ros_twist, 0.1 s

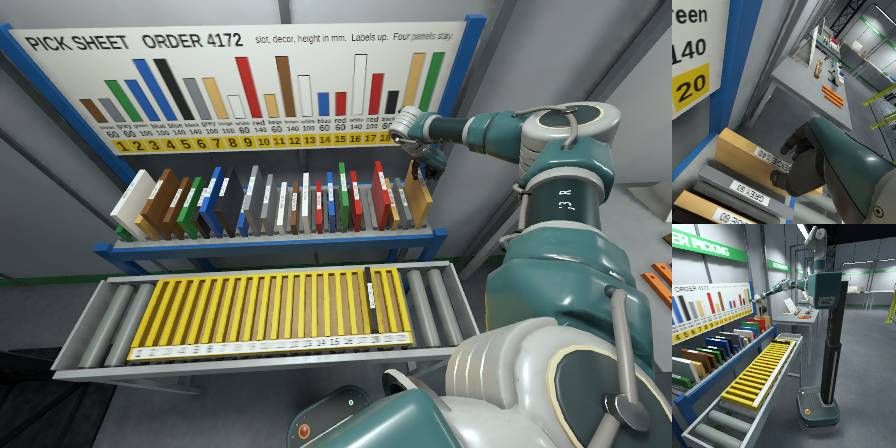R 535 -547 1056, 10 -3 -100, -40 -92 -1, 15, tips 15 26 125, 15 67 125, 7 43 74, -10 40 66, -22 39 59. Base. Head -26 52. Camera 122 -39 1578, 55 -27 -79, -44 -90 0

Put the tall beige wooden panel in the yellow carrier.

twist: {linear: {x: -0.003, y: 0.001, z: -0.054}, angular: {x: 0.00, y: 0.00, z: 0.00}}
gripper: {position: 0.014}
thumb: {thumb_x: 0.000, thumb_y: 0.000, thumb_z: 0.000}
index: {index_x: 0.000, index_y: 0.000, index_z: 0.000}
middle: {middle_x: 0.000, middle_y: 0.000, middle_z: 0.000}
ring: {ring_x: 0.000, ring_y: 0.000, ring_z: 0.000}
little: {little_x: 0.000, little_y: 0.000, little_z: 0.000}
cmd_vel: {linear: {x: 0.000, y: 0.000}, angular: {z: 0.00}}
head: {pan: 0.00, tilt: 0.00}
